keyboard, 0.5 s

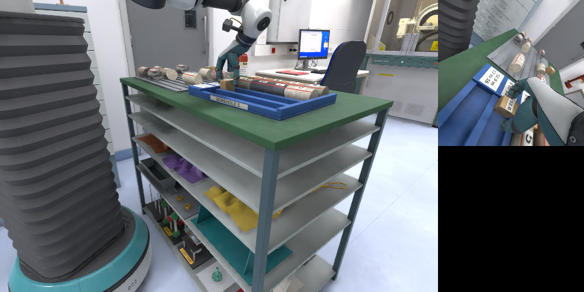R 33 129 858, 0 100 0, -64 0 77, 57, tips 15 11 124, 23 83 125, 6 83 125, -10 40 66, -22 40 59. Base. Camera 1060, 0 41 91, 100 -1 0

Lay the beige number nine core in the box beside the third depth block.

> a3 r42 w32 k1 e6 x1 little 0 -2 1
